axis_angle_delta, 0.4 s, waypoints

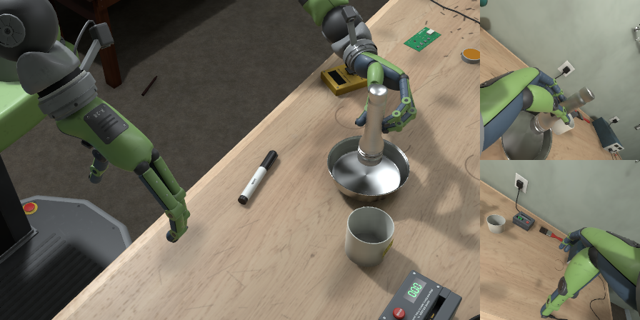R 668 -80 296, 0 0 -100, 100 0 0, 118, tips 15 -28 141, 23 110 144, 6 110 144. L 772 372 148, 31 -94 -17, -95 -31 -3, 26, tips 15 -23 148, 23 -63 144, 6 -65 144. Camera 1082 -390 904, -42 53 -73, 79 61 -2

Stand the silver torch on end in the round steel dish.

right position: 0.0 0.0 0.0; rotation: 0.72 -0.69 -0.06 0.1
left position: 0.0 0.1 -1.1; rotation: -0.83 0.56 -0.04 0.8; gripper: 1.2; thumb: 0.2 -2.8 -0.2; index: -0.2 1.8 -0.7; middle: 0.0 1.0 -0.4
